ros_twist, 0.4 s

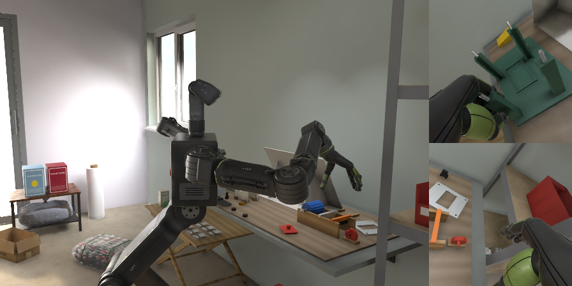R 527 -153 240, 0 0 -100, 100 0 0, 96, tips 15 -12 123, 21 106 124, 4 106 125, -13 107 122, -28 104 102. L 181 657 80, 3 -1 -100, -84 -54 -2, 0, tips 19 -48 120, 24 -68 128, 5 -41 116, -10 -42 56, -22 -41 51. Base. Camera 58 -1393 571, 2 99 -14, 100 -2 0

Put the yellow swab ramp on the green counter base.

right_twist: {linear: {x: 0.001, y: -0.001, z: -0.001}, angular: {x: 0.00, y: 0.00, z: 0.00}}
right_gripper: {position: 0.096}
right_thumb: {thumb_x: 0.000, thumb_y: 0.000, thumb_z: 0.000}
right_index: {index_x: 0.000, index_y: 0.000, index_z: 0.000}
right_middle: {middle_x: 0.000, middle_y: 0.000, middle_z: 0.000}
right_ring: {ring_x: 0.000, ring_y: 0.000, ring_z: 0.000}
right_little: {little_x: 0.000, little_y: 0.000, little_z: 0.000}
left_twist: {linear: {x: -0.022, y: -0.014, z: 0.000}, angular: {x: -0.01, y: -0.01, z: -0.01}}
left_gripper: {position: 0.000}
left_thumb: {thumb_x: -0.003, thumb_y: 0.008, thumb_z: 0.007}
left_index: {index_x: 0.000, index_y: -0.003, index_z: 0.001}
left_middle: {middle_x: 0.000, middle_y: 0.000, middle_z: 0.000}
left_ring: {ring_x: 0.000, ring_y: 0.000, ring_z: 0.000}
left_little: {little_x: -0.001, little_y: -0.002, little_z: 0.000}
cmd_vel: {linear: {x: 0.000, y: 0.000}, angular: {z: 0.000}}
